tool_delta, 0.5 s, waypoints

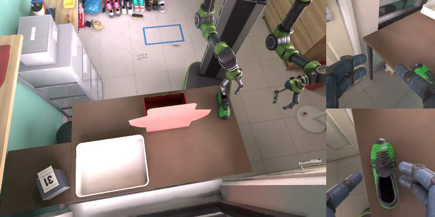R 448 1030 535, -1 79 -62, -100 0 1, 57, tips 0 -37 145, 12 36 147, -12 36 146. L 672 923 412, -48 55 -69, -82 0 57, 43, tips 0 31 145, 12 -29 147, -12 -29 147. Base. Camera 1171, 3 93 38, 100 -3 0

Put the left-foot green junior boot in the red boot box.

R478511554503500497514t500493500i500507500m500507500 L500500500500500500501t500500500i500500500m500500500 B500500500
